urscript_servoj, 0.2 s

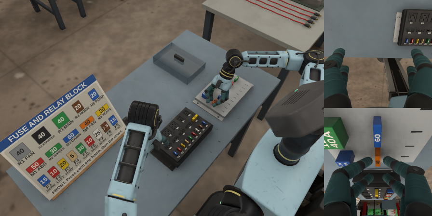R joints 53 79 -60 116 -76 72 32, 405 -247 53, 0 45 -89, -100 1 0, 18, tips 18 -17 131, 19 17 131, -19 17 131, -19 -16 131. L joints 121 57 -92 117 -64 103 -27, 379 202 254, 0 0 -100, 0 -100 0, 112, tips 19 66 131, 19 -66 131, -19 -66 131, -19 66 131. Torso joints 695. Base. Camera 96 441 1026, 39 -42 -82, -75 -66 -2
servoj([0.9291, 1.3828, -1.0506, 2.0330, -1.3263, 1.2513, 0.5562]) # right
rq_move(214) # right
set_thumb([0.018, -0.017, 0.131]) # right
set_index([0.019, 0.017, 0.131]) # right
set_middle([-0.019, 0.017, 0.131]) # right
set_ring([-0.019, -0.016, 0.131]) # right
servoj([2.1179, 0.9929, -1.6120, 2.0354, -1.1098, 1.8035, -0.4790]) # left
rq_move(0) # left
set_thumb([0.019, 0.066, 0.131]) # left
set_index([0.019, -0.066, 0.131]) # left
set_middle([-0.019, -0.066, 0.131]) # left
set_ring([-0.019, 0.066, 0.131]) # left
set_torso([0.695])
set_base([0.000, 0.000, 0.0000])

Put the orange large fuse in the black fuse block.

servoj([0.9286, 1.3804, -1.0515, 2.0322, -1.3293, 1.2505, 0.5580]) # right
rq_move(227) # right
set_thumb([0.018, -0.013, 0.132]) # right
set_index([0.019, 0.011, 0.131]) # right
set_middle([-0.019, 0.012, 0.131]) # right
set_ring([-0.019, -0.011, 0.131]) # right
set_base([0.000, 0.000, 0.0002])
